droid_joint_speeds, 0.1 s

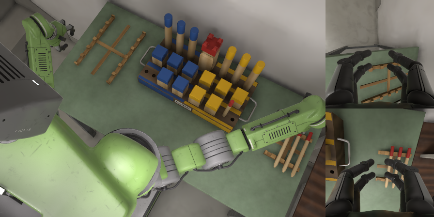R joints 41 20 48 38 48 -122 85, 521 -544 128, 15 0 -99, 13 -99 2, 22, tips 18 -19 146, 18 19 146, -18 19 146, -18 -19 146. L joints 32 -28 44 101 145 115 -70, 422 395 102, 37 17 -91, 93 -6 37, 38, tips 18 27 147, 18 -27 147, -18 -27 147, -18 27 146. Torso joints 716. Base. Camera 52 -308 1199, 26 17 -95, 50 -87 -2

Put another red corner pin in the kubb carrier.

[-0.09, 0.30, -0.54, -0.14, -0.85, 0.51, 0.02, 0.82, 0.000, 0.000, 0.000, 0.000, 0.000, 0.000, 0.000, 0.000, 0.000, 0.000, 0.000, 0.000, 0.01, 0.00, 0.00, 0.01, 0.00, 0.00, -0.01, 0.70, 0.000, 0.000, 0.000, 0.000, 0.000, 0.000, 0.000, 0.000, 0.000, 0.000, 0.000, 0.000, 0.000, 0.000, 0.000, 0.00]
